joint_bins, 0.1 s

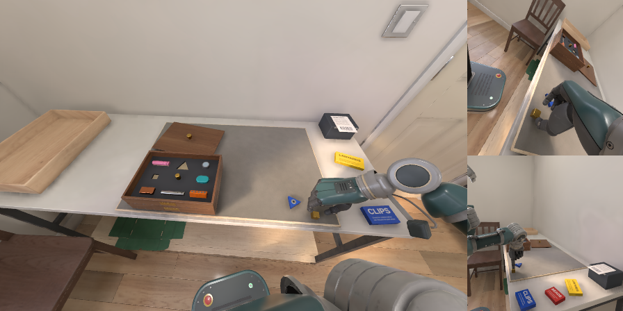R joints 109 125 -110 135 110 -73 -57, 238 -316 56, 0 0 -100, 43 91 0, 18, tips 15 24 125, 15 70 125, 7 43 74, -10 40 66, -21 39 60. Torso joints 576. Base. Head -14 49. Camera 125 -24 515, 64 -16 -75, -25 -97 0

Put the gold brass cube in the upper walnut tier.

127 128 124 127 125 131 126 30 128 131 127 128 125 128 128 128 128 128 128 127 128 128 128 128 128 128 128 128 128
